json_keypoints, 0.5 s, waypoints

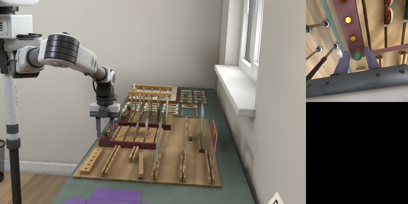R 532 59 54, 1 0 -100, 100 0 1, 38. Base. Camera 816 -1447 526, -6 97 -22, 100 7 3
{"arm": {"points": [531.3, 58.8, 174.0, 503.3, 58.9, 53.8, 561.4, 58.7, 54.3]}, "base": [0.0, 0.0, 0.000]}

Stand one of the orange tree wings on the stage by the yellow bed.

{"arm": {"points": [556.2, 51.8, 240.4, 534.6, 52.0, 120.3, 579.7, 51.8, 120.6]}, "base": [-0.1, -0.1, 0.000]}
